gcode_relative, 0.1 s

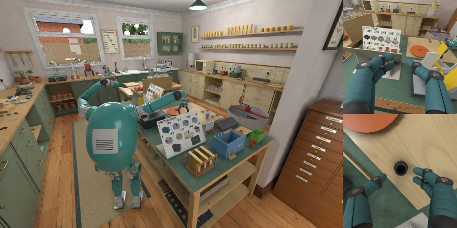R 397 -640 103, 14 -1 -99, -12 -99 -1, 57, tips 0 -37 145, 12 36 146, -12 36 147. L 537 -1 389, 57 -74 -36, -79 -61 0, 25, tips 0 21 146, 12 -20 147, -12 -20 147. Base. Camera -1069 -433 792, 90 -4 -43, -5 -100 -1

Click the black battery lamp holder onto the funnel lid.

T1 G91 G1 X1.0 Y-0.9 Z-10.9 A0.0 B0.0 C0.0 S51.1
T1 M100 (thumb) 0.0 -1.0 0.0
T1 M100 (index) 0.0 2.0 0.0
T1 M100 (middle) 0.0 2.0 0.0
T2 G91 G1 X0.0 Y0.0 Z0.0 A0.0 B0.0 C0.0 S24.4
